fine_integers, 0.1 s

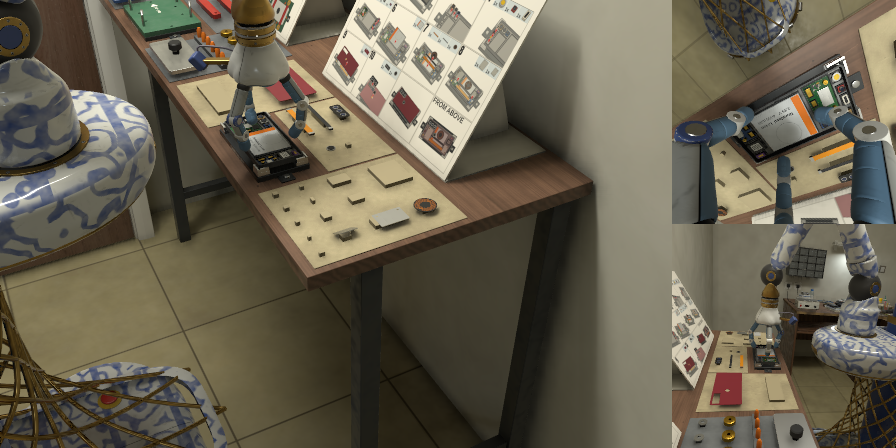R 400 8 845, 0 -1 -100, 86 51 -1, 77, tips 0 -47 147, 41 23 146, -41 23 146. Base. Camera 36 -980 1436, 36 72 -60, 89 -45 -2
40006,763,84471,15595,27260,-118,7746,0,-4664,14672,4051,2307,14628,-4078,2321,14631,0,0,0

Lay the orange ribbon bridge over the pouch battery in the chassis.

40119,874,84849,13670,28311,4,7754,0,-4679,14673,4036,2335,14630,-4143,2285,14628,-2,-5,-5
